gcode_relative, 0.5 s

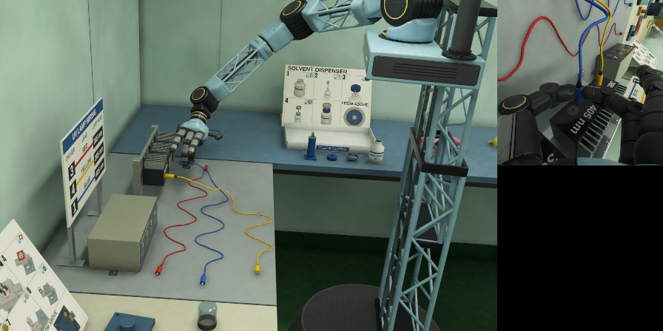R 734 31 104, 5 81 -58, -6 58 81, 6, tips 0 -18 158, 30 92 177, 0 12 160, -30 92 178. Camera 289 1747 898, 12 -91 -41, -99 -15 6

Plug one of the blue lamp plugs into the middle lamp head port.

G91 G1 X15.3 Y-1.9 Z-8.1 A2.5 B-2.1 C-0.9 S0.0
M100 (ring) 0.0 1.1 -0.7
